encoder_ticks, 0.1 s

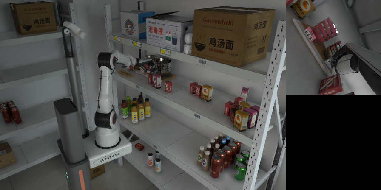R joints -45 11 101 114 -45 -100, 654 365 68, 52 -25 -81, 82 40 40, 0, tips 26 78 168, 31 96 180, 5 93 177, -14 57 94, -31 55 84. Torso joints 590. Camera -386 -1224 768, 46 78 -43, 85 -52 -3
1535,2172,3192,3344,1532,905,0,26,78,168,31,96,180,5,93,177,-14,57,94,-31,55,84,590

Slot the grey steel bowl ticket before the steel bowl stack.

1535,2176,3189,3352,1532,900,0,25,81,167,31,92,180,5,90,176,-14,58,94,-30,56,84,590
